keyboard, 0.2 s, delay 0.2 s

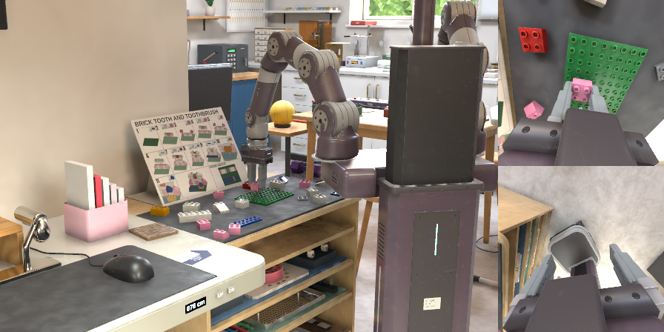R 613 463 2108, 0 100 -1, 99 0 -17, 94. L 25 548 2104, 0 100 0, 79 1 -61, 30. Base. Camera 1319, 0 23 97, 100 0 0

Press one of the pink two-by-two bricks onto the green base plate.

L> f3 x10
